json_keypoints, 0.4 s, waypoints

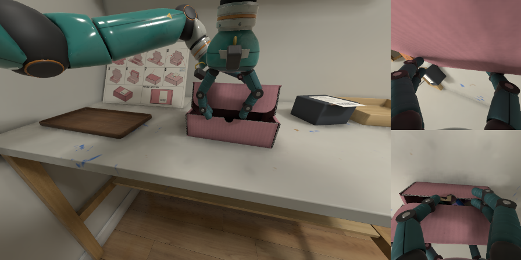R 481 11 887, 14 -1 -99, -5 100 -1, 59, tips 0 -39 145, 12 37 147, -12 37 147. L 608 -13 891, 4 -62 -78, 49 69 -53, 117, tips 0 67 146, 12 -68 147, -12 -67 147. Base. Head 12 28. Camera 191 19 988, 86 18 -47, 21 -98 0
{"right": {"points": [464.5, 11.3, 1005.8, 483.2, -29.1, 887.5, 478.9, 50.2, 886.4], "thumb": [0.0, -39.1, 145.5], "index": [11.5, 37.3, 146.5], "middle": [-11.5, 37.4, 146.6]}, "left": {"points": [603.4, 62.0, 984.3, 641.7, 34.9, 854.2, 574.8, -60.5, 926.9], "thumb": [0.0, 67.1, 146.1], "index": [11.5, -67.6, 146.5], "middle": [-11.5, -67.0, 146.7]}, "base": [0.0, 0.0, 0.000], "head": [0.210, 0.487]}

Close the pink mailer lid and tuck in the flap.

{"right": {"points": [467.8, 7.7, 1007.2, 489.9, -31.6, 889.2, 484.3, 47.1, 888.4], "index": [11.5, 37.3, 146.6], "middle": [-11.5, 38.3, 146.6]}, "left": {"points": [592.4, 39.9, 981.5, 640.5, 37.6, 852.0, 569.4, -69.2, 900.0], "thumb": [0.0, 66.5, 146.1], "index": [11.5, -67.0, 146.5], "middle": [-11.5, -66.9, 146.9]}, "base": [0.2, 0.0, 0.000]}
